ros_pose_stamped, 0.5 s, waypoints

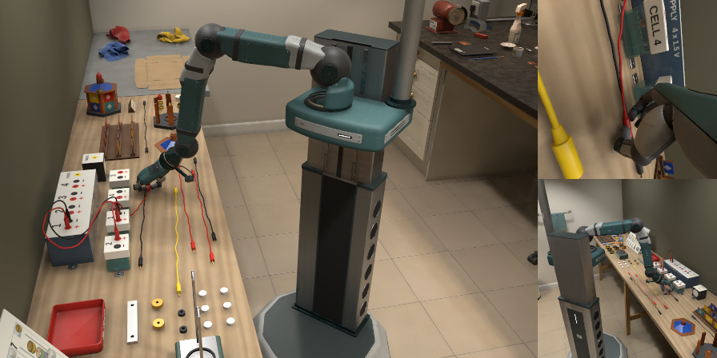R 284 -541 0, -27 -46 -85, 86 -52 1, 3, tips 18 36 106, 18 63 106, 7 43 75. Base. Camera 1354 645 947, -72 -47 -50, -55 83 1
pose: {position: {x: 0.2845, y: -0.5406, z: -0.0001}, orientation: {x: 0.838, y: 0.471, z: -0.238, w: 0.139}}
gripper: {position: 0.0028}
thumb: {thumb_x: 0.0177, thumb_y: 0.0355, thumb_z: 0.1062}
index: {index_x: 0.0179, index_y: 0.0633, index_z: 0.1064}
middle: {middle_x: 0.0066, middle_y: 0.0434, middle_z: 0.0747}
base: {forward: 0.0000, left: 0.0000, turn_left: 0.000}

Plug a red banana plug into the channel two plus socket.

pose: {position: {x: 0.2836, y: -0.5396, z: -0.0049}, orientation: {x: 0.837, y: 0.473, z: -0.239, w: 0.135}}
gripper: {position: 0.0000}
thumb: {thumb_x: 0.0208, thumb_y: 0.0570, thumb_z: 0.0915}
index: {index_x: 0.0221, index_y: 0.0422, index_z: 0.0940}
middle: {middle_x: 0.0066, middle_y: 0.0434, middle_z: 0.0717}
